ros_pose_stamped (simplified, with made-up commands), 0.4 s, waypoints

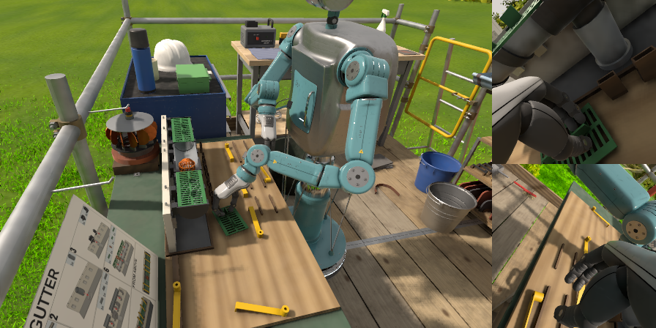R 296 111 891, 0 -8 -100, 27 96 -8, 33, tips 15 23 124, 24 71 125, 6 70 125. L 485 273 790, 0 0 -100, -97 -22 0, 18, tips 15 -30 125, 24 -63 126, 7 -63 126. Base. Camera 619 960 1456, -23 -79 -57, -97 25 4
right_pose: {position: {x: 0.2962, y: 0.1111, z: 0.8913}, orientation: {x: 0.138, y: 0.990, z: -0.039, w: 0.006}}
right_gripper: {position: 0.0328}
right_thumb: {thumb_x: 0.0148, thumb_y: 0.0228, thumb_z: 0.1242}
right_index: {index_x: 0.0239, index_y: 0.0708, index_z: 0.1253}
right_middle: {middle_x: 0.0065, middle_y: 0.0704, middle_z: 0.1252}
left_pose: {position: {x: 0.4850, y: 0.2727, z: 0.7899}, orientation: {x: -0.782, y: 0.623, z: -0.002, w: 0.002}}
left_gripper: {position: 0.0184}
left_thumb: {thumb_x: 0.0154, thumb_y: -0.0299, thumb_z: 0.1248}
left_index: {index_x: 0.0239, index_y: -0.0634, index_z: 0.1258}
left_middle: {middle_x: 0.0066, middle_y: -0.0631, middle_z: 0.1255}
base: {forward: 0.0000, left: 0.0000, turn_left: 0.000}

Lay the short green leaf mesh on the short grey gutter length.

right_gripper: {position: 0.0327}
right_thumb: {thumb_x: 0.0146, thumb_y: 0.0232, thumb_z: 0.1243}
right_index: {index_x: 0.0239, index_y: 0.0711, index_z: 0.1253}
right_middle: {middle_x: 0.0065, middle_y: 0.0706, middle_z: 0.1252}
left_pose: {position: {x: 0.4850, y: 0.2727, z: 0.7889}, orientation: {x: -0.782, y: 0.623, z: -0.002, w: 0.002}}
left_gripper: {position: 0.0017}
left_thumb: {thumb_x: 0.0154, thumb_y: -0.0388, thumb_z: 0.1239}
left_index: {index_x: 0.0240, index_y: -0.0531, index_z: 0.1250}
left_middle: {middle_x: 0.0066, middle_y: -0.0544, middle_z: 0.1246}
base: {forward: 0.0000, left: 0.0002, turn_left: 0.000}
